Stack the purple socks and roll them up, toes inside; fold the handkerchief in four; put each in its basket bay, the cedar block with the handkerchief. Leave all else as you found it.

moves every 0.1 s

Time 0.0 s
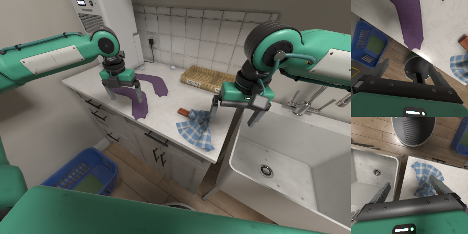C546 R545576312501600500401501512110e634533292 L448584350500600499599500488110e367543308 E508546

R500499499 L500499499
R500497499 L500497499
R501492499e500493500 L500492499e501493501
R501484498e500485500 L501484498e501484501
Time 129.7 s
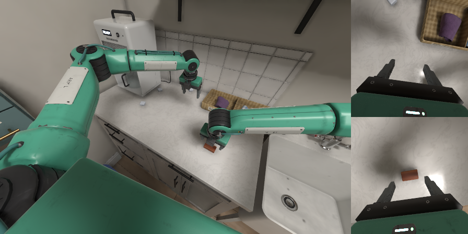C546 R545631327514597521582501443082e621548289 L523609396513597521585500447080e428545353 E522546

hold
L500499499
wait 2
L501499499
L502500499
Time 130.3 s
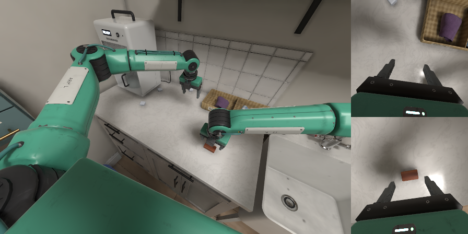C546 R545631327514597521582501443082e621548289 L523609396513597521585500447080e428545353 E522546

hold
L500499499
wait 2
R501504500
R502509501
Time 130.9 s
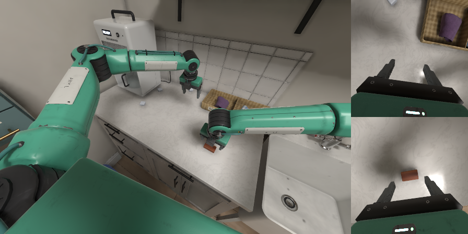C546 R545632327514597521582501443082e621549289 L523609396513597521585500447080e429545353 E522546

R503516502
R504522504
R504523504
R503520503e499510502
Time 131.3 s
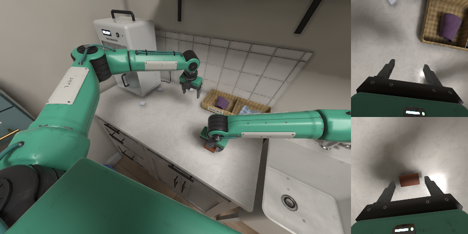C546 R546641329514597521582501443082e621554289 L523609396513597521585500447080e429545353 E522546

R502513502501500500500
R501507500501500500485
R501503500
hold
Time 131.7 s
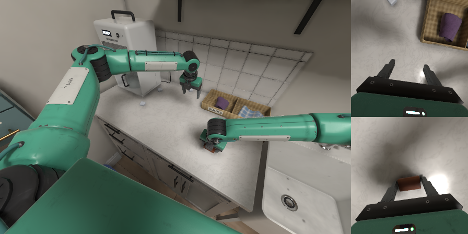C546 R547645330514597522582501443067e621557290 L523610396513597521585500447080e429545353 E522546

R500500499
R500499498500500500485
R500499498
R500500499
